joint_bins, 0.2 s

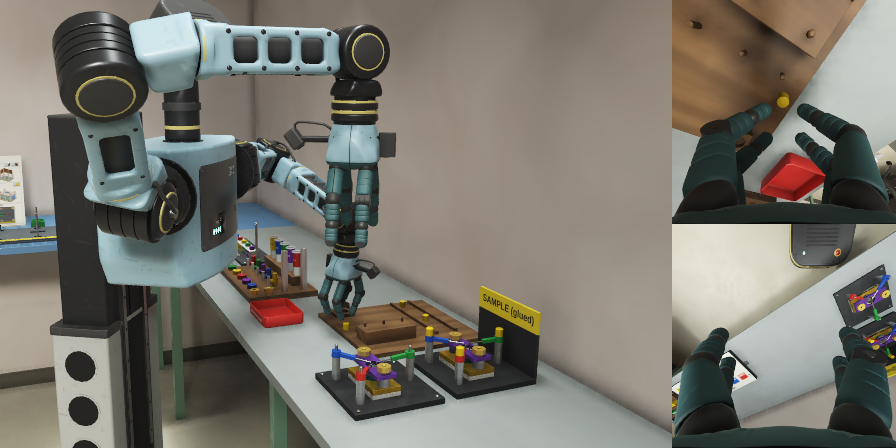R joints -10 132 32 109 -45 90 125, 389 -270 381, 0 0 -100, 0 100 0, 112, tips 19 -66 131, 19 66 131, -19 66 131, -19 -66 131. L joints 96 96 -123 135 -108 78 -77, 277 350 54, -9 4 -99, -47 -88 1, 26, tips 18 21 131, 19 -21 131, -19 -21 131, -19 21 131. Torso joints 663. Base. Camera 509 -1156 566, -16 97 -20, 99 16 1

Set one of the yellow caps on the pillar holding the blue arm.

128 128 128 128 128 128 128 255 128 128 128 128 128 128 128 128 128 128 128 128 127 129 128 128 128 128 127 59 128 128 128 128 128 128 128 128 128 128 128 128 128 128 128 128
